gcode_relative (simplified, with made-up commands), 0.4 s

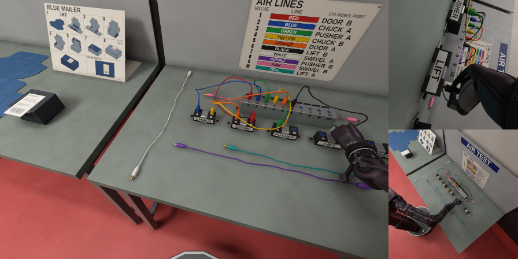R 515 -512 55, 59 -70 -40, 80 56 21, 2, tips 11 28 90, 16 46 92, 6 37 53, -8 36 47, -18 35 43. Base. Head 0 50. Camera 127 -2 535, 64 0 -77, 0 -100 0

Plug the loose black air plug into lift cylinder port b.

G91 G1 X0.4 Y1.1 Z-11.8 A1.3 B-1.4 C-0.1 S0.0
M100 (little) -0.2 0.0 -1.2
